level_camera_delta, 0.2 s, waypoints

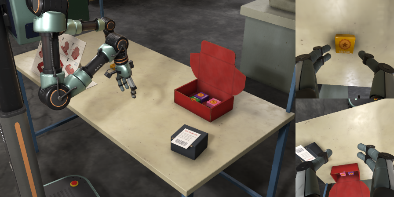R -102 826 1406, 15 99 9, -53 0 85, 60, tips 0 -39 145, 12 38 146, -12 38 146. L -215 986 2054, 13 98 12, -71 0 70, 66, tips 0 42 145, 12 -41 147, -12 -41 147. Base. Camera 1048, -1 52 85, 100 3 0

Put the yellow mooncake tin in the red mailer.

R500500500500500500499t500500500i500500500m500500500 L501532500501499501487t500497500i500512500m500512500 B500500500
